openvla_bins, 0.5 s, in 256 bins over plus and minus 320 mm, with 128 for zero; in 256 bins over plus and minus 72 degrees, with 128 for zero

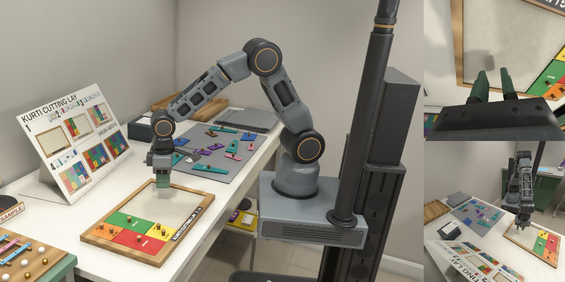R -149 124 1166, -4 92 38, 4 39 -92, 25. Base. Camera 651, 5 -92 -39

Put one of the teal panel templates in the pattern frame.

155 110 173 127 129 129 69 128 128 128
